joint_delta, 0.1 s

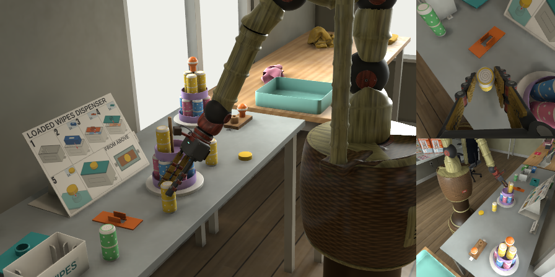R joints -37 -4 81 78 116 21 37, 432 420 89, 23 57 -79, 93 -37 0, 39. Torso joints 282. Camera -829 1301 901, 71 -59 -39, -65 -75 -5

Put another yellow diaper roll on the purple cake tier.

R501495478522484498516497
